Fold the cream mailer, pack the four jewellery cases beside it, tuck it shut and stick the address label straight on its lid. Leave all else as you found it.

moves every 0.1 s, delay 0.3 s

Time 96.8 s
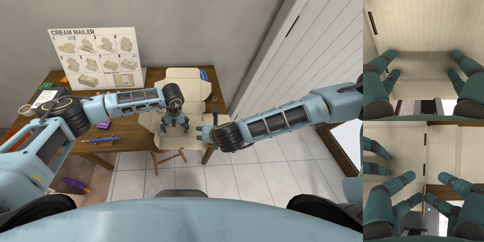C558 R526632317492586550600507502034t519480631i519531626m481507624r481493625e597548294 L491642329500600500600500497084t519549631i519450631m481451631r481551631e422576300 E500558

Lt499500501
Lm500503501
Lt500501500
Lr500500501
hold
Lm500502502r500499501
hold
Li500504501
Lt500502500m500501501r500499500
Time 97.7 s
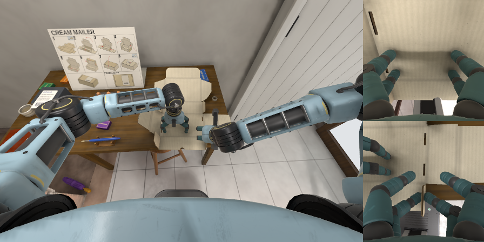C558 R526632317492586550600508502036t519480631i519532627m481507625r481492625e597548294 L491642329500600500600500498084t518550631i519450631m481451631r481552631e422575300 E500558

hold
Lr500499500
hold
Lt500503501m500501501
R499501502500501497500 Li500503500r500498500
R497500503500502495500 Lm500500501
R496499504500503494500 Lt500504500r500499500
R496499505500504494500
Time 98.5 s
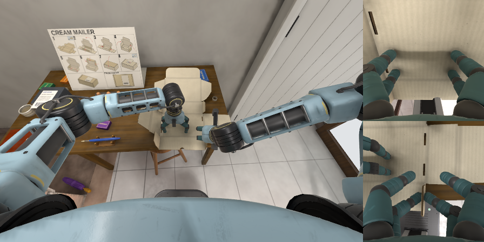C558 R526632317492586550600508502036t519480631i519532627m481507625r481492625e597548294 L491642329500600500600500498083t518549631i519450632m481451631r481551631e422575300 E500558

R496499506499504494500 Lt501504499i500501500m500499500r500501500
R496499508498503494500 Li500500501
R496499510498503495500 Lt501505499i500499500
R496499512497502496500
R497500515496502496500 Li500499500
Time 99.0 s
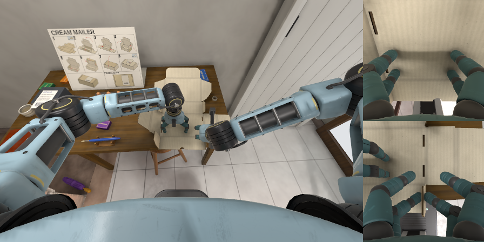C558 R525631318501587549600500498036t519480631i519532627m481507626r481492626e591547298 L491642329500600500600500498081t518549632i519452631m481451631r481550631e422575300 E500558

R497500518495502497500
R497502520495502497500 Lt500499500m500499501
R498503520494501497500 Li500499501
R498502515 Lt499498500r500502501
Li500498500
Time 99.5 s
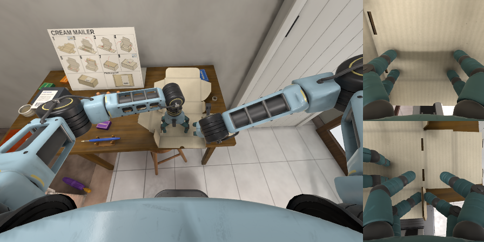C558 R524631322507589544600494495036t519480631i519532627m481507626r481492626e587546300 L491642329500600500600500498087t519554631i519451631m481450631r481550631e422575300 E500558

Lt499498500r500503501
Ri500504502 Lt500498500
hold
Ri500504502 Lr500504500
Ri500504502 Li500498500m500500499
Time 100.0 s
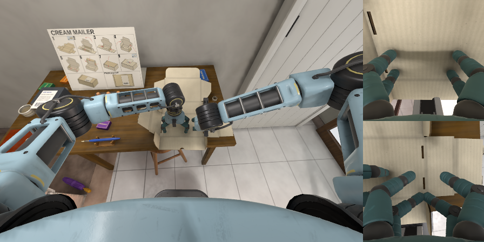C558 R523631326509591540600492495036t519480631i519532627m481506626r481494625e586546300 L491642329500600500600500498085t518552631i519450631m481449632r481549631e422575300 E500558

Ri500505501 L499500500500500500500
Ri500505501 Li500497500
Ri500504501 L500500500r500504500
hold
hold
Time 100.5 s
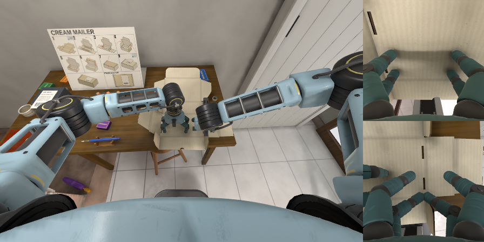C558 R523631326509591540600492495043t519480631i519540630m481506626r481494625e586546299 L491642329500600499600500498084t518551631i519451631m481450631r481551631e422575299 E500558

R500496498t500495500i500500498m500501500r500499500 Li500498500
R500492498t500489490i500486482m500520492r500480492 L499501499
R501489496501499502500t500492482m500523487r500478487 L499505499r500498500
R502490492502498504500t500496483i500488484m500518487r500482488 L498510499
R505494484504495509500t500501488i500493490m500507490r500493490
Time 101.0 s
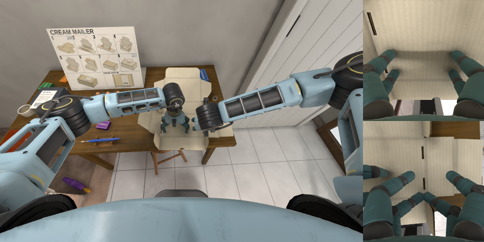C558 R524630325509591540600492495045t519474626i519535624m481514623r481486622e586545299 L491642328500600499600500498086t518550631i519448631m481449631r481553631e422575299 E500558

R507501478505494513500t500505493i500493494m500497493r500502494 L498510499500500500500i500501500r500497500
R507509477505494513500t500501499i500498499m500499499r500501499 Lm500500501
R505516481504495511500t500506497i500491495m500491495r500509495 L498510499t500501501
R503521488t500502499i500498499m500499499r500501499 Lr500496501
R501523494501498504500m500499499r500501499 Li500502501
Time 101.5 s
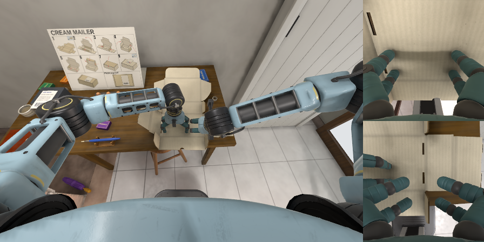C558 R525629321497589545600503500033t519475610i519524610m481524610r481476611e595546295 L491642329500600501600500498086t519550631i519448631m481449630r481553631e422575300 E500558

R500518498 Li500502501
Ri500501500
Lm500500501r500497500
Li500503500
hold
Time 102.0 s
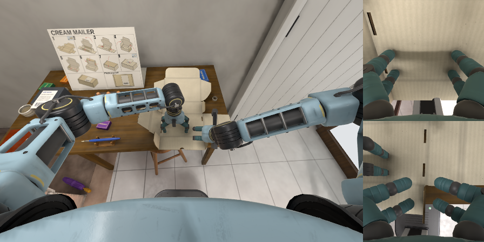C558 R526636318490588547599509503028t519478609i519522609m481522609r481478609e598551293 L491642329500600500600500498086t518550631i519448631m481450631r481551631e422575300 E500558

hold
Rt500505500i500495500m500495500r500505500 Li500503501r500498501
hold
Rt500505500i500495500m500495500r500505500
Rt500505500i500495500m500495500r500505500
Rt500505500i500495500m500495500r500505500
Rt500505500i500495500m500495500r500505500 Lt501501500m500499501
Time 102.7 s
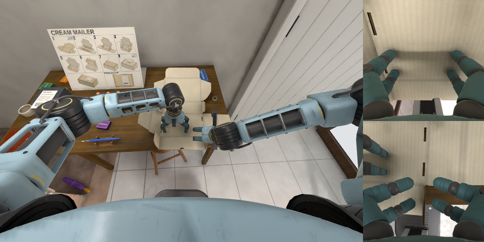C558 R526636318490588547599510503019t519482609i519518609m481518609r481482609e598551293 L491642329500600500600500498085t518551631i519449631m481450631r481550631e422575300 E500558

Rt500505500i500495500m500495500r500505500
Rt500505500i500495500m500495500r500505500
Rt500505500i500495500m500495500r500505500 Lr500499501
Rt500505500i500495500m500495500r500505500 Li500503500r500499500
Rt500505500i500495500m500495500r500505500
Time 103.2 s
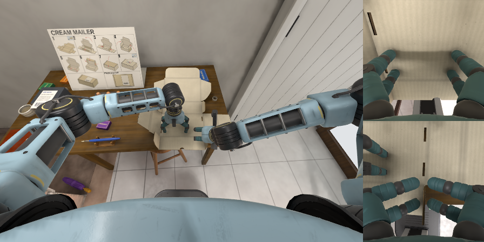C558 R526636318490588547599510503006t519489609i519512609m481512609r481488609e598551293 L491642329500600500600500498085t519551631i519449631m481450631r481550631e422575300 E500558

Rt500501499i500499499m500498498r500502498
Ri500499498r500502497
Rm500498497r500502497 Lr500500501
Rm500498498 Li500501500
hold
Lt500500499m500498500
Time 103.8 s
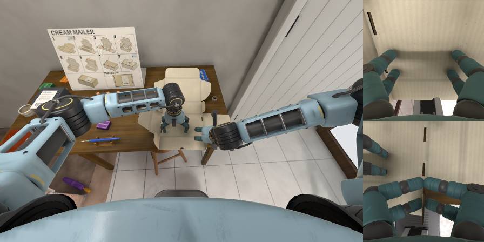C558 R526636318490588547599510503000t519493609i519507608m481508609r481492609e598551293 L491642329500600500600500498084t519551631i519450631m481450631r481550631e422575300 E500558

hold
hold
Lr500501500
Lt500500501i500500501
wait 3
R499500500 Lr500502500
R497499500
R495499502
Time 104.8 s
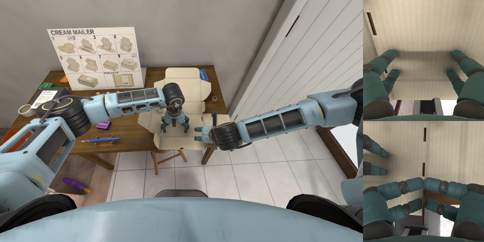C558 R526636318490588547599510503000t519493609i519507608m481508609r481492609e598551293 L491642329500600500600500498085t519551631i519450631m481450631r481550631e422575300 E500558

R493498504499500500500 Lm500498500
R494497506498500500500 Lt499499500i500499500
R495496508497500500500
R497496511496500500500 Lr500503501
R497496514e495490503
R498498517496500500500e495491503
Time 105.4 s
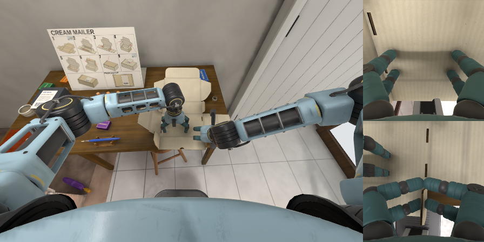C558 R524636319490589545599510503000t519493609i519507608m481508609r481492609e597551294 L491642329500600500600500498085t519551631i519450631m481449631r481550631e422575300 E500558

R498499520495500500500
R499500519495500500500 Lr500504500
R499500514 Lt501500500
hold
Rt500501499m500498499r500502499 Li500498500
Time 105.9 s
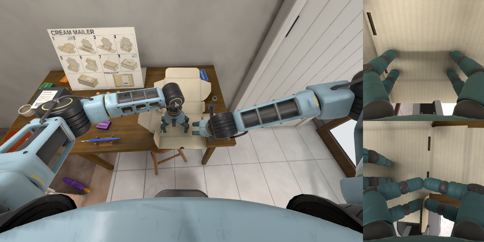C558 R523635325490591540599510503000t519493609i519507608m481508609r481492609e595548295 L491642330500600500600500498084t518550631i519450631m481450631r481550631e422575300 E500558

hold
R500500500
Lr500505499
Lt500501500
hold
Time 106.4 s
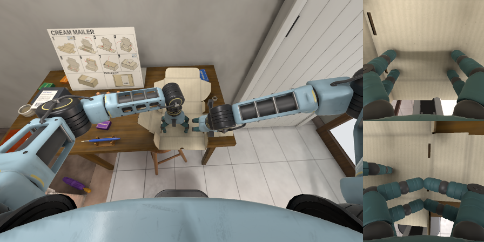C558 R523635327490592539599510502000t519494608i519507608m481507608r481493608e595548295 L491642329500600500600500498084t519550631i519450631m481450631r481550631e422575300 E500558

R500490500t500497501i500502501m500502501r500498501
R499477500500501500500t500488503i500511503m500512503r500488503 Li500498500r500500501
R497470494500511505500t500483504i500519504m500519504r500481504 Lr500497500
R494472485499524512500t500483503i500519503m500519503r500481503
R491480478498537518500t500488502i500513502m500513502r500487502e508505495
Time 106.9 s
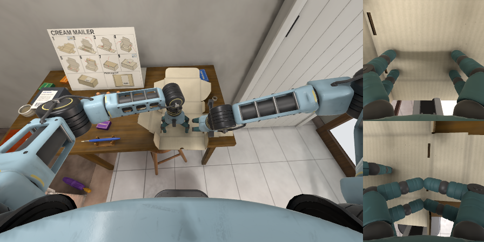C558 R524634327490591539599510502000t519492609i519508608m481508609r481492609e595546294 L491642329500600500600500498084t519550631i519450631m481449631r481554631e422575300 E500558

R490488474498545522500 Lr500497501
R488494472498548524500t500497500 Li500497501
R488496470498550525500
R488498470498551525500
R488498470498551525500e491529504 Lt499502500m500499500
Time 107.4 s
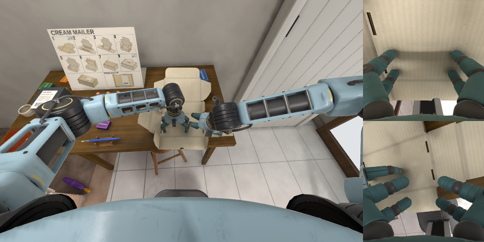C558 R521624319488590543587530460040t519472613i519528612m481528612r481472612e598548292 L491642329500600500600500498084t519550631i519450631m481449631r481551631e422575300 E500558

R488507472500549524500e485533506 Li500498500r500497501
R489517475502546521500
R492531482505537516500
R495543488507528510500
R497551493508520506500e474538502
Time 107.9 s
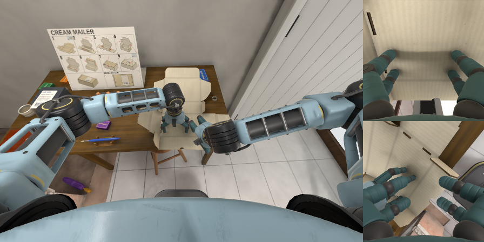C558 R517624309490587548538548421040t519472612i519528612m481528612r481472613e595560294 L491642329500600501600500498085t518551631i519449631m481449631r481551631e422575300 E500558

R498554496508516503500e465523509 Lt500501501m500500499
R499545503507511501500e467509512 Lm500501500
R499532511505508500500e476502510 Li500498500
R500518517503504500500e488498506 Lt501501500
R501509520
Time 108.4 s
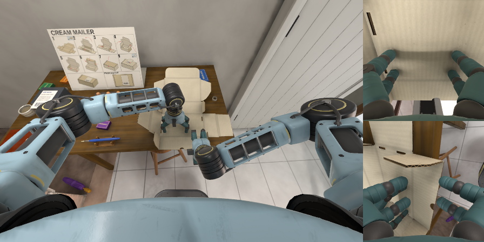C558 R515642306498581558503558419040t519472612i519528612m481528612r481472613e584573296 L491642329500600501600500498085t518551631i519449631m481449631r481551631e422575300 E500558

R500503516 Lr500496500
Lt501500500i500497500
hold
R500500502
Lt501500500r500496501
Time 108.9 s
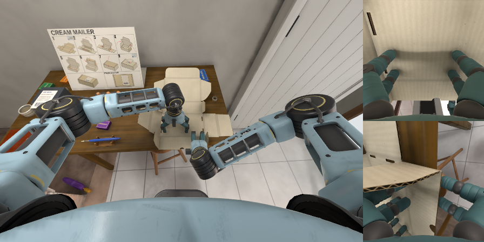C558 R516648311501579561499561421040t519472612i519528612m481528612r481472613e581572298 L491642329500600501600500498086t518551631i519450631m481449631r481551631e422575300 E500558

Lm500501501
hold
R499498500
R499494500
R499492500 Lt500499500
R499491500 Li500498500m500502501
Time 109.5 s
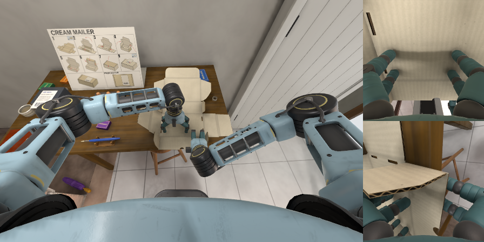C558 R516648312501579561499561421040t519472612i519528612m481528612r481472613e581572298 L491642329500600500600500498086t519551631i519449631m481449631r481551631e422575300 E500558

R500490500
R500488500
R500485502
R499484503
R499486503i500499499m500499499
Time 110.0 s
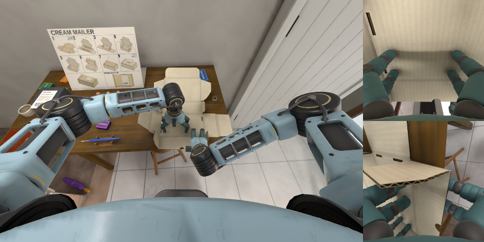C558 R516644312501579561499561421041t519472612i519529613m481529613r481472613e582570298 L491642329500600500600500498086t519551631i519449631m481449631r481551631e422575300 E500558

Lm500503501
hold
Ri500498498m500498498
hold
hold
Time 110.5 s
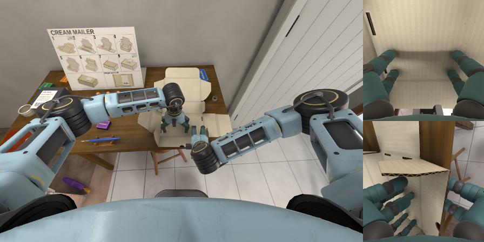C558 R516640313501579562499562421041t519472612i519529613m481529613r481472613e583568298 L491642329500600500600500498086t519551631i519449631m481449631r481551631e422575300 E500558

Ri500498498m500497498
R499497501i500497498
R499492503m500497498 Lt500498500i500499500m500504501
R499487506i500497498
R500483510
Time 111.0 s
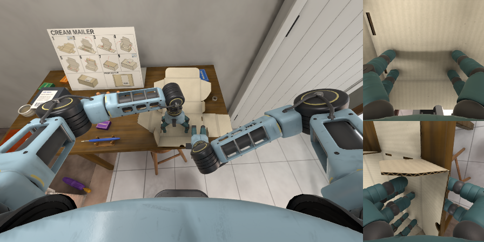C558 R516640313501579562499562421041t519472612i519529613m481529613r481472613e583568298 L491642329500600500600500498086t519551631i519449631m481449631r481551631e422575300 E500558

R500482512m500497498e504484502
R500483514i500497497m500497497e505486501
R499485515e505487501
R499487515e505490500
R499490516i500498498e503489501 Lm500504501
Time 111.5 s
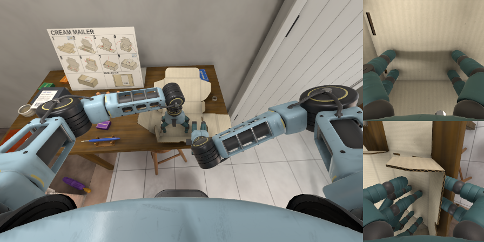C558 R516634317501579562499562421040t519472612i519528612m481528612r481472613e585564299 L491642329500600500600500498085t519551631i519449631m481449631r481551631e422575300 E500558

R499492515e503493500 Lt500498501
R499495513i500499499m500499499e502495500 Li500499501
Re502497500 Lm500505501
R500499505
Ri500499500
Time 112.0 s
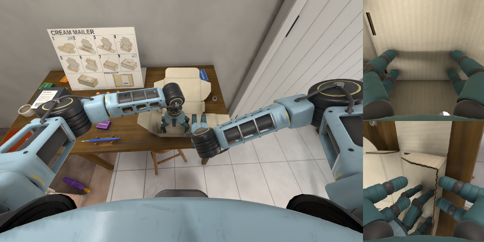C558 R516631322501579562499562421039t519472612i519527611m481527611r481472613e586561299 L491642329500600500600500498085t519551631i519449631m481449631r481551631e422575300 E500558

Rm500499500
Ri500499500m500500501 Li500499500
Ri500499500
R499501499t500501499i500498499m500498499r500501499
R499503493t500504499i500494498m500494497r500506498
R498505486
R499509479t500503498i500494497m500494497
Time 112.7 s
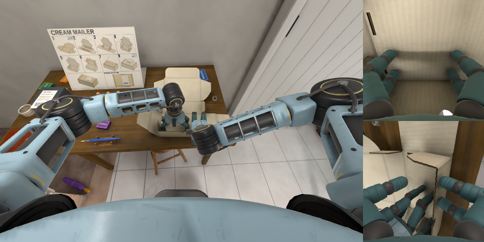C558 R516630323501579562499562421040t519472612i519528612m481528612r481472612e586560299 L491642330500600500600500498085t519551631i519449631m481449631r481551631e422575300 E500558

R499512473r500502499
R499513468t500498500i500502500m500502501r500497500
R498504469497496500500i500504501m500504501 Lr500495501
R497481478492486499500e511480498 Lm500506500
R497461489487475496500t500499500i500502500m500502500r500498500e526458494
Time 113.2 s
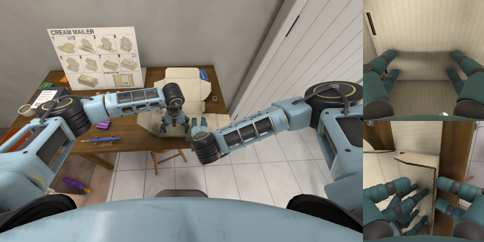C558 R516633315501579562499562421031t519476610i519523610m481523610r481477611e584564299 L491642329500600500600500498085t519551631i519449631m481449631r481551631e422575300 E500558

R499454500486465490500e530445491 Le500504498
R503460508488458484500 Lm500505501
R507474514492455479500
R511487519496455476500
R513496521500455474500
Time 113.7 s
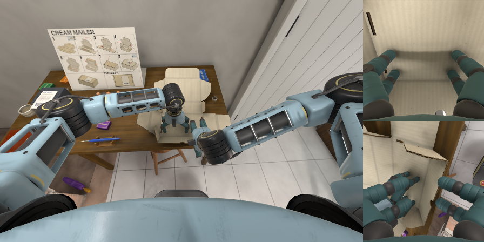C558 R515623310491587549529550418037t519473611i519526611m481526611r481474611e592552297 L491642329500600501600500498085t519551631i519449631m481450631r481551631e422576300 E500558

R515501523502455472500e497475499
R516503523503455472500e496476499
R516503523503455472500e493477500
R516504523503455472500e493479500 Lm500504502
R515503520503460475500 Lr500495502
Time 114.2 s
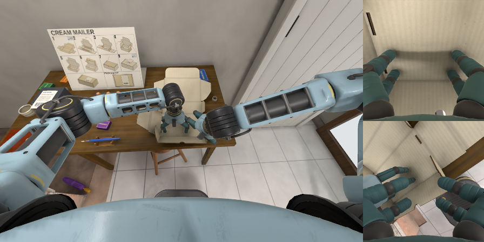C558 R520620318494590542583528452036t519473611i519526610m481526611r481474611e593541295 L491642329500600500600500498085t519551631i519449631m481450631r481551631e422576300 E500558

R510502514502473482500
R505501508501485490500
Lt500498500
Lr500495501
hold
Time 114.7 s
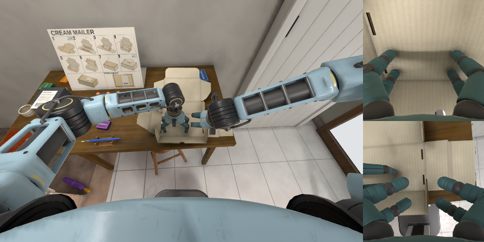C558 R526621325500590544600501497036t519473611i519526610m481526611r481474611e591535295 L491642329500600500600500498085t519550631i519449631m481450631r481551632e422576300 E500558

Lm500503501
Rt500506506i500496503m500496503r500504503
hold
Rt500506506i500496503m500496503r500504503 Lr500495500
Rt500507505i500496503m500496503r500504503
Rt500507505i500496503m500496503r500504503 Lt500499500i500499500m500503500
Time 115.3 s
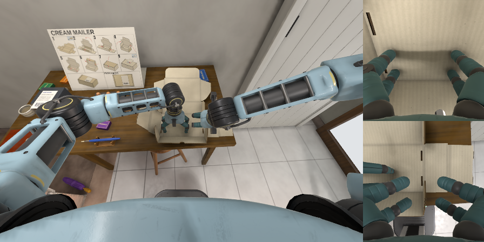C558 R526622325501590544600500498031t519477615i519524612m481524612r481476613e591534295 L491642329500600500600500498084t519550631i519449631m481450631r481551632e422576300 E500558

Rt500507505i500495503m500495503r500505503 Li500500499
Rt500506505i500498503m500495503r500505503 Li500500499
Rt500502505i500500503m500495502r500505502 Lt499500500i500501500
Rt500498505i500502503m500495502r500505502 Li500500501r500495501
Rt500494505i500503503m500495502r500505502 Lm500502501
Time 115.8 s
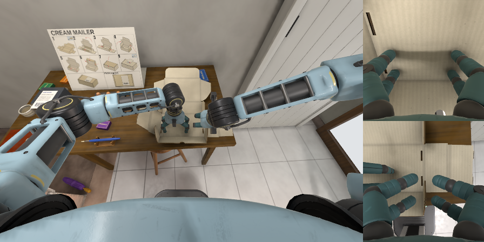C558 R526622325501590544600500498016t519487623i519519617m481518617r481482617e591535295 L491642329500600500600500498085t519550631i519449631m481450631r481551631e422576300 E500558

Rt500494505i500503503m500495502r500505502 Lt500500501
Ri500504503m500495502r500505502
Ri500504503m500495502r500505502 Lm500502501
Ri500504503r500503502
Ri500504503m500499503r500501503
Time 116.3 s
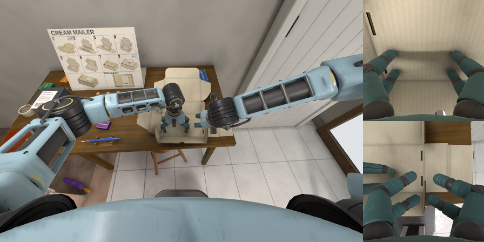C558 R526621325501590544600500498026t518481631i519523621m481511620r481489620e591535295 L491642329500600500600500498085t518550631i519449631m481450631r481551631e422576300 E500558

R500504500499500500500i500504503m500501503r500499503
R500514502498500500500i500504502m500502503r500498503
R501522503496500500500i500504502m500503503r500497503
R501525502i500504502m500503503r500496503 Lt501501500m500501501
R500521501498499500500i500504502m500504503r500496503
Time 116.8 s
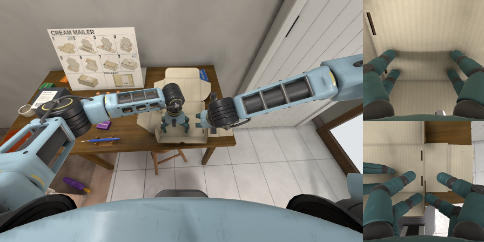C558 R526623325501590543600500498032t518481631i519528625m481510623r481490624e591535295 L491642329500600501600500498085t518550631i519449631m481450631r481551631e422576300 E500558

R499514500i500504502m500504503r500496503 Lm500501502
Ri500504502m500504503r500496503
Ri500504502m500504503r500496503
Ri500504502m500504503r500496503
Ri500504501m500504502r500497502 Lm500500501
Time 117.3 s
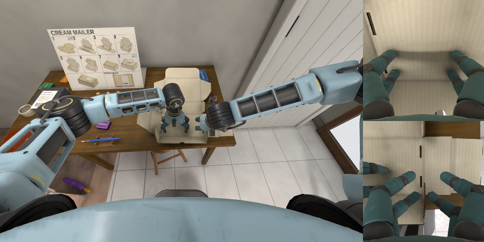C558 R526630325500591541600500499037t518481631i519534628m481515628r481485628e590539297 L491642329500600500600500498085t519550631i519449631m481450631r481550631e422576300 E500558

Ri500504501
Ri500505502m500492500r500508500 Lr500496501
Rm500487495r500513495
Ri500503501m500487495r500513495 Lm500499500
Rm500487494r500513494 Li500500499
Rm500488494r500512494
